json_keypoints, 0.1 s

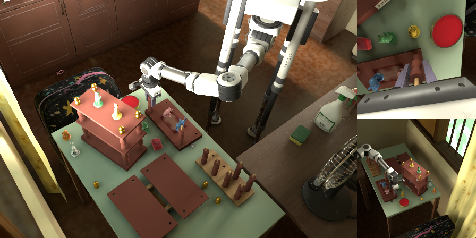R 529 -409 100, 0 -1 -100, -54 -84 1, 33. Base. Camera 1466 -3 1276, -59 -17 -79, -33 94 5
{"arm": {"points": [529.8, -408.2, 219.9, 543.7, -386.8, 99.7, 514.9, -431.2, 100.2]}, "base": [0.0, 0.0, 0.000]}

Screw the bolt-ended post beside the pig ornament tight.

{"arm": {"points": [531.0, -408.1, 219.9, 532.1, -382.0, 99.9, 528.1, -434.8, 100.0]}}
